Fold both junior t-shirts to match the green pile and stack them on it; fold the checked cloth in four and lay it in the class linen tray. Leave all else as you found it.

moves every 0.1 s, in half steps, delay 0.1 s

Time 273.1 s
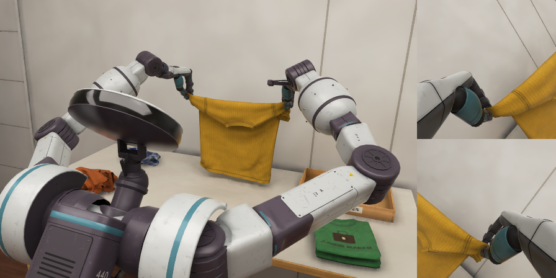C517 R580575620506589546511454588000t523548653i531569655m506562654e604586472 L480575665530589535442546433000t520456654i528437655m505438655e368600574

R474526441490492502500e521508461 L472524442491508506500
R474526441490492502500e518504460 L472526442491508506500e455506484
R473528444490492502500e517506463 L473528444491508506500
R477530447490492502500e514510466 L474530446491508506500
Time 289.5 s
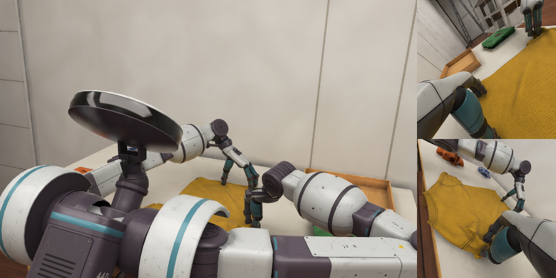C517 R543662537500600501472500596000t523549653i531569655m506561654e619613420 L537665630500600499409501541105t523505654i530381655m507379655e431626575

R509500516 L510506526
R509500516 L509508527
R509502518 L510508526
R509502518 L509508527
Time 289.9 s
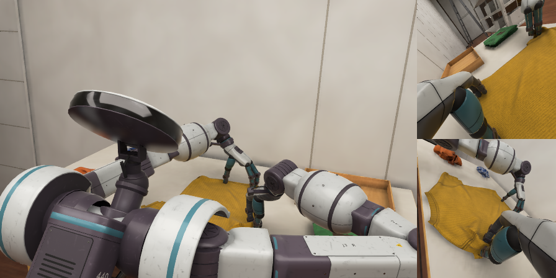C517 R545662541500600501472499596000t523549653i531569655m506561654e619614422 L539665635500600499409501541105t523505654i530381655m507379655e439623573

R509502516 L510508526
R509500516 L509508527
R509500516 L509508522
R507502512 L507508517e563462470
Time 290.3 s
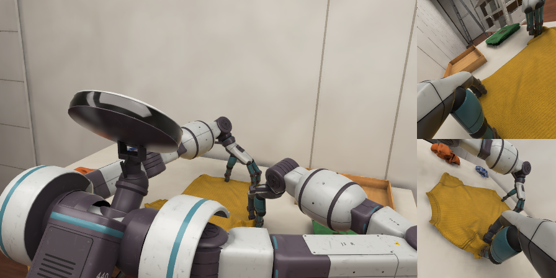C517 R547662545500600501472499596000t523549653i531569655m506561654e619614425 L541665640500600499409501542105t523506654i530381655m507379654e450617569

R506502509 L503508512e555466471
Le532482483
hold
hold
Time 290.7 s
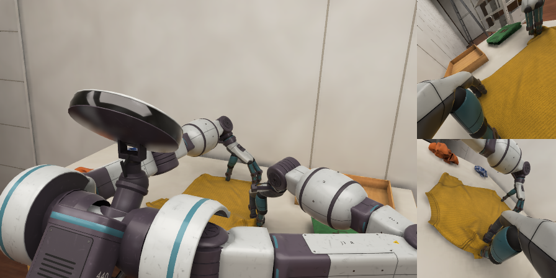C517 R548662547500600501472499596000t523549653i531569655m506561654e619614426 L542665642500600499409501541105t523506654i530381655m507379654e461610564

R500502500498500501500
R500502500
hold
hold
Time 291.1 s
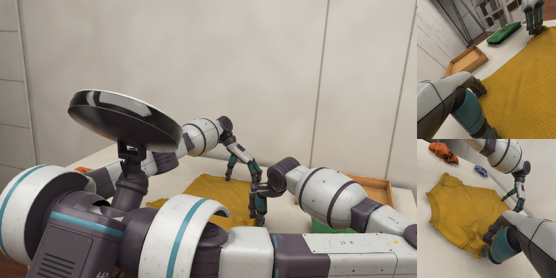C517 R548662547500600500472500596000t523549653i531569655m506561654e619614426 L541665642500600500409501541105t523505654i530381655m507378654e461610564

R501500502t500512495i498493497m500503499 L499502503
R501500504t499493499i499508499m500517501 L499496503
R501500504t498480500i499517500m500524502 L499490503
R501498502t499477500i500518500m500519500 L500486500
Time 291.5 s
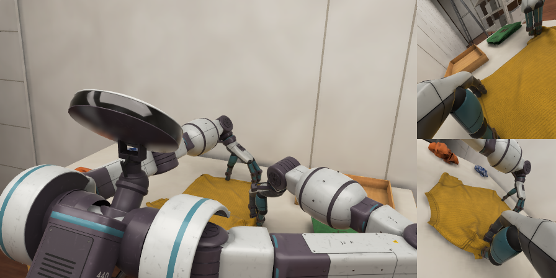C517 R548662547500600500472500596004t522547652i530573654m506570654e619614426 L541665643500600500409500541105t522505654i530381655m506379655e461610564

R503498501i500514501m500515500 L500482500
R503498503t500494500i500505500m500507500 L500484500t500502500i500496500m500497500e514486492
Le514488492
Ri500499500 L502498499
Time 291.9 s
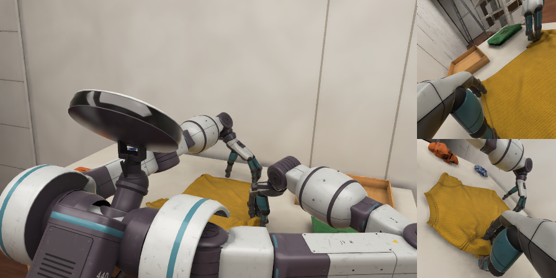C517 R548661547500600500472500596041t521527653i530589655m506588655e619614426 L541661643500600500409500541108t521507654i530378655m506378655e462608564

Ri500499500
hold
hold
hold
R500492500 L496490500500498500500e451522528
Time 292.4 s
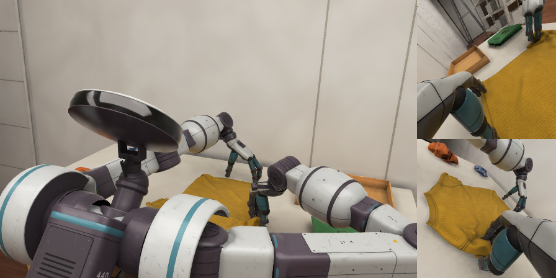C517 R548661548500600500472500596040t521527653i530588655m506589655e619614426 L541661643500600500409500541110t522507654i530377655m506377655e462607563

R500484500 L489480500
R498474501500498500500 L477464501499494498500
R501464497 L472450494499492498500
R506458498499498498500 L463446493499492498500
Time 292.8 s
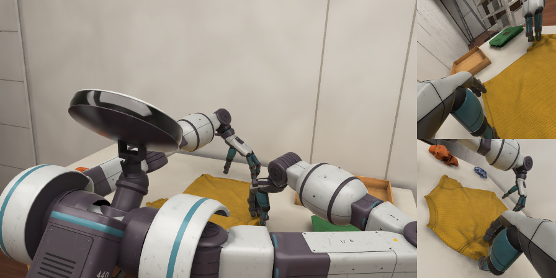C517 R548657548500600500472500596040t521528653i530588655m506589655e619613426 L538656642500600500408500538110t522507654i530377655m506377655e450611569

R506460498499496498500 L459448495499492498500
R506468498500494500500e499482498 L454460497499490498500
R506476500500494500500 L451474500497490499500
R506480500500494500500 L449482501497492499500e431504517
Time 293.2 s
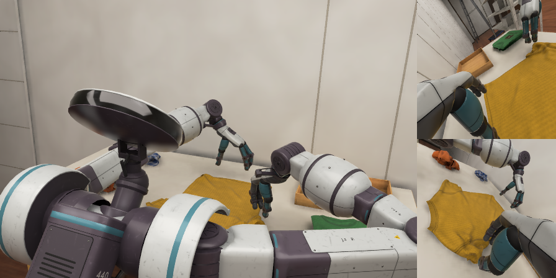C517 R550649547500600501468500595040t521528653i530588655m506589655e619610426 L529645641500600501405500532110t522507654i530377655m506377655e432613575

R508482499500494500500 L449484501498492501500
R513482499500494500500 L445482503500492500500
R513482499500494500500 L442482502499492498500
R513486499498492501500 L439488503497492499500
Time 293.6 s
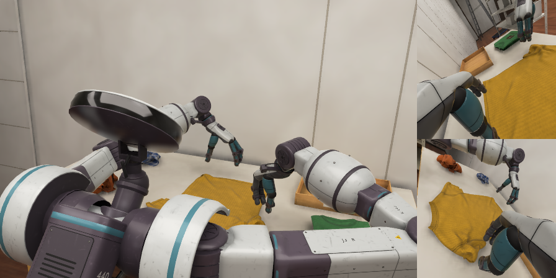C517 R552645547500600501464499593040t521528653i530588655m506589655e619609425 L518642642500600501403500526110t522507654i530377655m506377655e417615578

R515486500498492501500 L438488506498492501500
R517488500500490500500 L437488508498492501500
R519488499500490500500 L434488507500492500500e435500500
R519488499500490500500 L431490506500492500500e435496500
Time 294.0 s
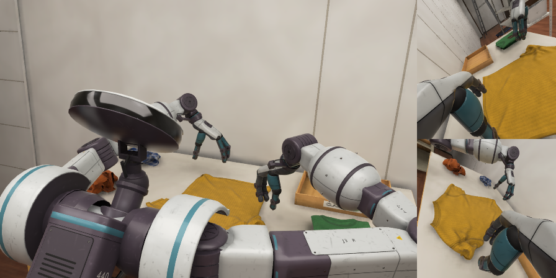C517 R555642547500600501458499591040t521528653i530588655m506589655e619609424 L504639643500600500402500519110t522507654i530377655m506377655e403617579

R519488499500490500500 L428492509498492501500
R522492500500488500500 L425496511498492501500
R524494501498488501500 L424496514500494500500
R526494500498488501500 L421494512500494500500
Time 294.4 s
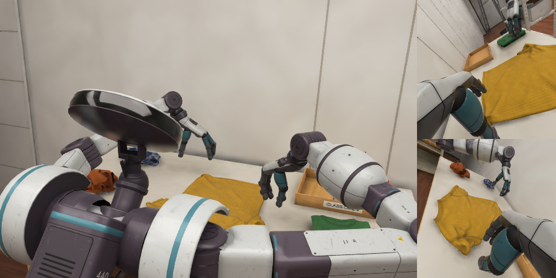C517 R560640547500600501450499587040t521528653i530588655m506589655e619609423 L488637644500600500401500514110t522507654i530377655m506377655e389617578

R525494498500488500500 L419494513498494501500e440498490
R525494498499486498500e501496497 L422496514498494501500e444496488
R523496499499488498500e500494500 L426498515498494501500e450500488
R518498501500490500500 L442498511500496500500e461502490
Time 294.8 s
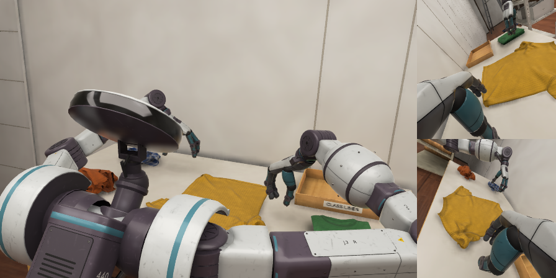C517 R565638547500600501442500581040t521528653i530588655m506589655e619609423 L471636647500600500400500509110t522507654i530377655m506377655e376617576

R513502501500494500500 L458502508500498500500e474502493
R509500501500496500500 L478500504
hold
R500500500
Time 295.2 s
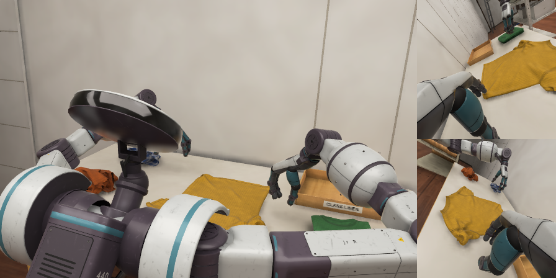C517 R568639547500600501438499579040t521528653i530588655m506589655e619609423 L463636649501600500400501507110t522507654i530377655m506377655e369618574

hold
hold
hold
Le493484499
Le486466497
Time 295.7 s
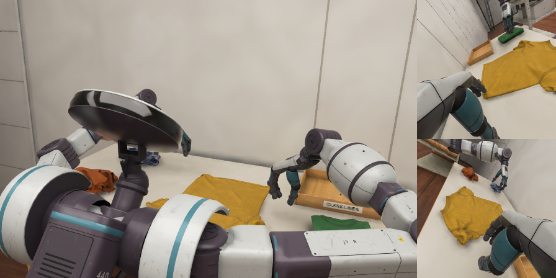C517 R568639547500600501438499579040t521528653i530588655m506589655e619609423 L463636649500600500400500508110t522507654i530377655m506377655e370618574

Le484456498
Le483458496
Le485458495
L500500500e487456494
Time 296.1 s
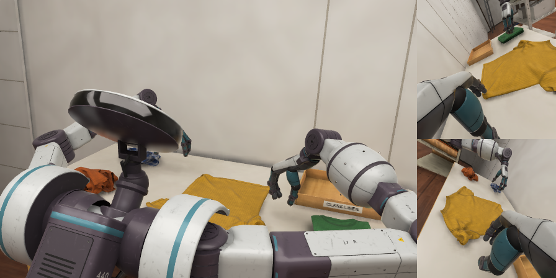C517 R568639547500600501438499579040t521528653i530588655m506589655e619609423 L463636649500600500400500507110t522507654i530377655m506377655e366609574

Le490458496
Le491458495
Le493458494
Le495456493
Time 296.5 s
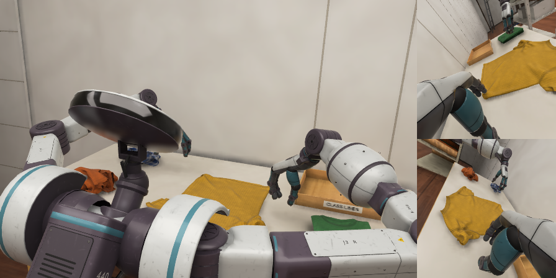C517 R568639547500600501438499579040t521528653i530588655m506589655e619609423 L463636649500600500400500508110t522507654i530377655m506377655e364600573

Le498460494
Le500456494
hold
hold
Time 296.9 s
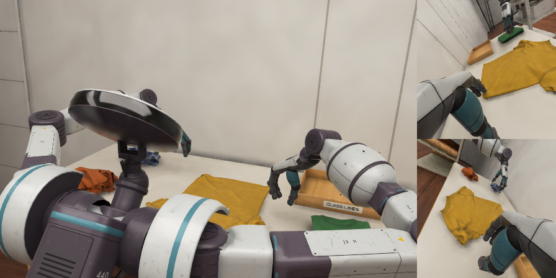C517 R568638547500600501438499579040t521528653i530588655m506589655e619608423 L463636649500600500400500507110t522507654i530377655m506377655e364591571

hold
hold
hold
Ri500499500m500499500 L501500497t500501500
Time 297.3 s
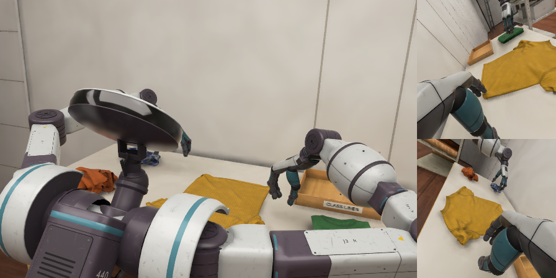C517 R568639547500600501438499579040t521528653i530588655m506589655e619608423 L463636649500600500400500507110t522507654i530377655m506377655e364590571

R504498505t500503500i500496500m500495500 L505500491t500498500i500504500m500503500
R507498512t500505500i500494500m500494500 L511500485t500494500i500507500m500507500e498492501
R508498520498498501500i500494500m500494500 L521500477500502500500t500490500i500510500m500510500e499490498
R512496525498496501500t500504500 L528500467498504501500i500510500m500511500e500494500
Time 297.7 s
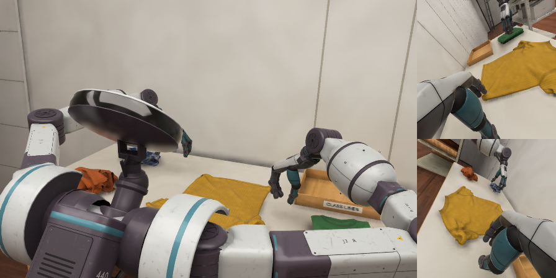C517 R569638548500600501438499579032t522531653i530584655m506584655e619608424 L465636646500600500400500508102t521505654i530383655m506381655e363589571

R515494531500496500500t500499500 L535498458500506500500i500511500m500511500e499494498
R517496536500496500500t500504499i500496499m500498499 L538500450500506500500t500498498i500511500m500511500e500496500
R518494540499494498500t499500500i500499500m500500499 L543498446500506500500t500495499i500511500m500511500e502494499
R519494542499494498500t500501500m500499500 L546500443499506498500t500492500i500511500m500511500e505496502
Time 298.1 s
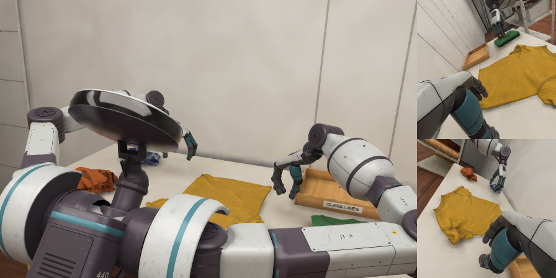C517 R572637556499600500436500577026t522533653i530580654m506581654e619608431 L473636637500600500401500512080t522497653i530396655m506395655e363588571

R519496542500496500500t500504500i500498500m500499500 L547502440497506499500t500490500i500511500m500511500e504496500
R519496542502496499500t501509498i500495498m500497499 L546500443498506501500t500489500i500511500m500511500e509492501
R519496542502494499500t500501500i500501500m500501500 L546498443500506500500t500489500i500505500m500506500e512490502
R518498540500494500500 L545500441499506498500t500489500i500505500m500506500e512494504
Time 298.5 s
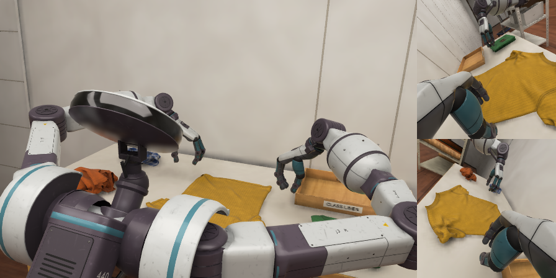C517 R576636565500600500433500574018t522539652i530577653m506579654e617608440 L483636624499600500401499516055t522485653i530410655m506409655e365586571

R518498540499494498500 L547500440499506498500t500489500i500503500e512492502
R518500538499494498500 L548500442500506500500t500499500i500501500m500501500e516490502
R518502538500496500500i500501500 L546502443t500496499i500505499m500504499e519490503
R518498538502496499500 L546500443499504498500t500499500i500501500m499501500e519490503
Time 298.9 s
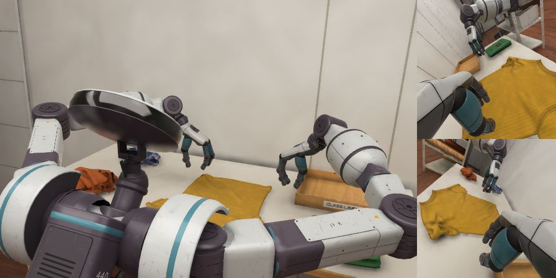C517 R580636573500600499429500571025t521535653i530581655m506581654e615608449 L493636611499600500402499520043t522476653i530413655m506412655e368584571

R517498536502494499500 L545500441499506498500t500495500
R517500536499494498500 L545500441t500499500i500499500
R515500537499494498500 L546500443498504501500t500492499i500504499m500502499
R513500538 L546500443498504501500t500498500i500499500m501500500e532486504
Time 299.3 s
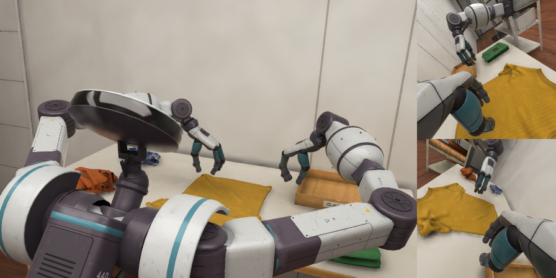C517 R584636582500600499426500568025t521535653i530581655m506581654e612608458 L503636599500600500403500523038t522473653i530414654m505414655e372582572

R508502540502496499500 L547502440499504498500i500499500e531482503
R499504541502494499500 L549502435499504498500m500499500e531484503
R492506544500494500500 L547506434500504500500e534490504
R487506548500494500500 L549508433500504500500e534492504
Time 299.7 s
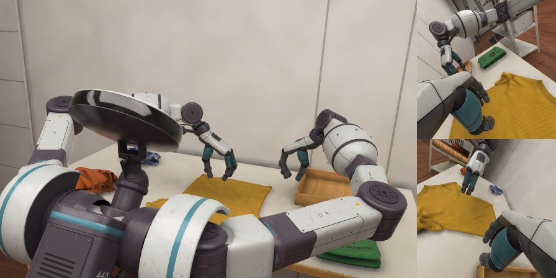C517 R585636590500600500424500565025t521535653i530581655m506581654e608608467 L514636585499600500403500526036t522470653i530414654m506414654e379579573

R482510552501494497500 L548510431499504498500e540490503
R479510554501494497500 L549508433499504498500e539486501
R473512552500494500500 L547510434499504498500e546486501
R471514551500494500500 L547514436500504500500e548486500
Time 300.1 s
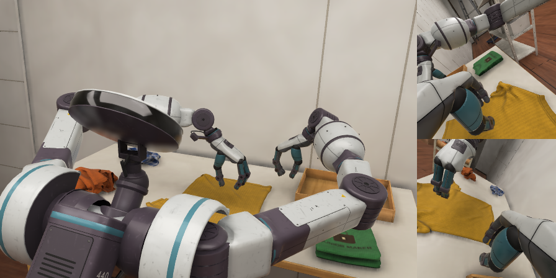C517 R581639602500600499421500561025t521535653i530581655m506581654e602608479 L525638571499600500404500529036t522470653i530414654m506414654e388576573

R471516551501494497500 L546514438500504500500e548490500
R471518551501494497500 L546516443499504498500e546496501
R470518549502494499500 L546516447e545494499
R471520546502494499500 L543518452e549494498
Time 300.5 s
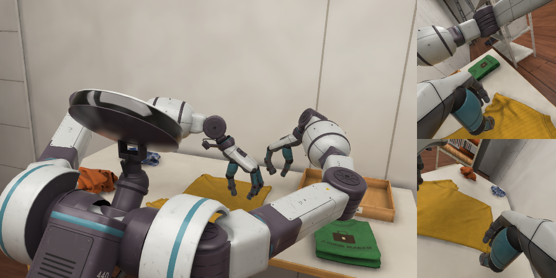C517 R574642613500600499418500557025t521535653i530581655m506581654e594608491 L535642558499600500405500532036t522470653i530414654m506414654e399573573

R476522542502494499500 L539520458e544496497
R478524537500494500500 L538522465e542500498
R482534531500496500500 L534528473e540504499
R487542527502496499500 L530534479e537510500
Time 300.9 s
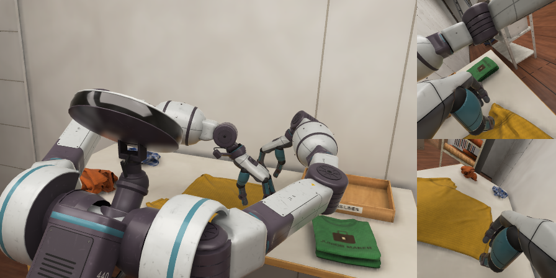C517 R569647621500600499415500553025t521535653i530581655m506581654e585609501 L544646549500600500405500532036t522470653i530414654m506414654e409572573

R491548521502496499500 L524538484e530512501
R491544516 L519536488e524512501
R492536512499498498500 L512530493e518512501
R497526508499498498500 L509520496e509506501
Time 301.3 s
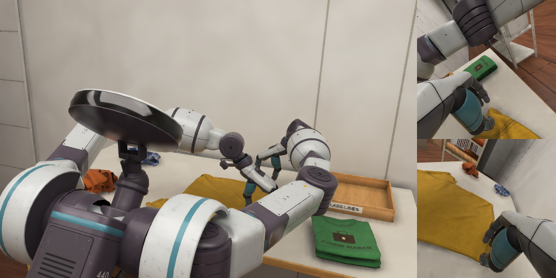C517 R567657626500600500414500551025t521535653i530581655m506581654e580613506 L549654546500600499405500532036t522470653i530414654m506414654e416574573

R497514503 L504510499
L502502499500502500500
hold
hold
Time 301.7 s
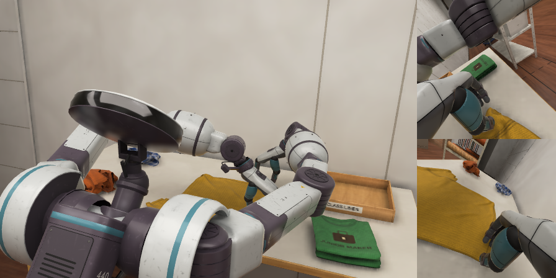C517 R566660626500600499414501551025t521535653i530581655m506581654e578614507 L550656546500600499405500533036t522470653i530414654m506414654e417576573

hold
R500502500 L500502500
R501510502 L501518502
R501520502 L499534503
R501528504 L499542503
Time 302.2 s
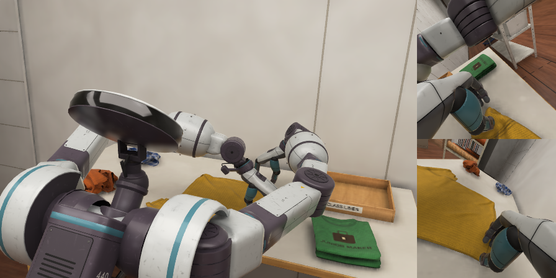C517 R566661626500600500414501551025t521535653i530581655m506581654e578615507 L550658546500600499405500533036t522470653i530414654m506414654e418577574

R501528504 L499540503
R501518502 L499526503
R500508500 L498512501
R502508499
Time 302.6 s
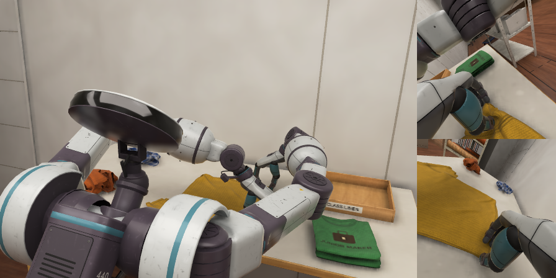C517 R566665627500600500414500551025t521535653i530581654m506581654e577617508 L550665546500600499405500533036t522470653i530414654m506414654e418581575

L501506502
hold
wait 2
R500508500t500502500i500498500m500497500 Lt500497500i500502500m500503500
R497508503t500504500i500496500m500496500 L496506501t500496500i500504500m500504500
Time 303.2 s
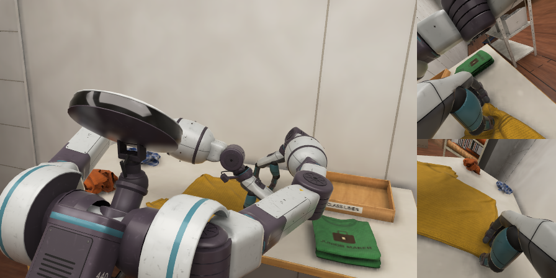C517 R566665627500600500414500551025t521535653i530581654m506581654e577617508 L550665546499600500405500533035t522470653i530414654m506414654e419581575

R495508504m500496500 L494506502m500504500
R495506504t500503500i500497500m500496500 L495506504t500496500i500504500m500504500
R497506503t500503501i500497501m500496501 L495506504t500497500i500504500m500504500
R497506503m500496501 L494506502t500497500i500504500m500504500
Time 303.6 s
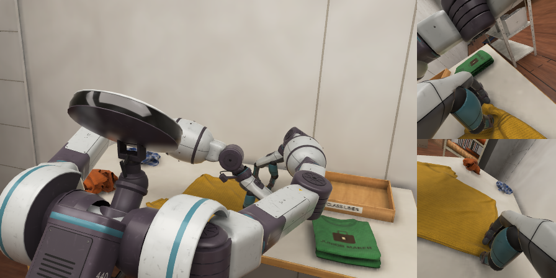C517 R565665627500600500414500551016t521539653i530576654m506576654e577618508 L549665546500600500405500532027t522466653i530418654m506418654e418581575

R495508504t500504500i500497500m500496500 L494506502t500497500i500504500m500504500
R495508504t500506500i500495500m500495500 L495506504i500504500m500504500
R495506504t500506499m500495500 L495508504t500498500i500504500m500505500
R496506506t500505500i500497501m500496500 L494506502t500498500i500504500m500505500
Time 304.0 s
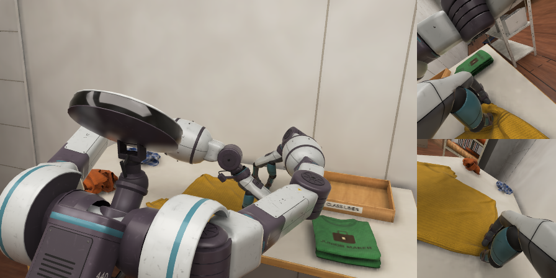C517 R564665628500600500414500551007t522543653i529570654m506571654e576618509 L548665547500600500405500533018t522462653i530423654m506423654e416581575

Rt500505500i500496501m500495500 L494506502i500504500m500505500
R499506503i500496500m500495500 Lt499499501i500505500m500505500
R499508503500500500500t500506500i500495500m500495500 Lt500499501i500505500m500505500
Rt500504499m499500500 L501508502t500498501i500505500m500505500
